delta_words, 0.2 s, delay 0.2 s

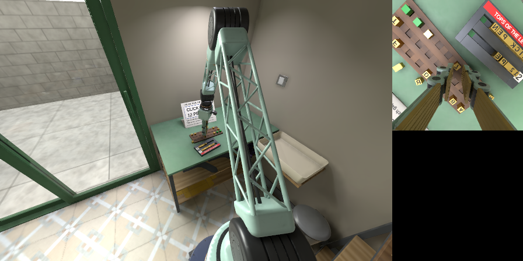R 74 733 859, 0 100 -2, -38 -1 -93, 19. Base. Camera 804, 0 64 77, 100 0 0

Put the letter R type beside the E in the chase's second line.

R left 7 down 1 away 65 tipaway 1 cw 38 B500500500
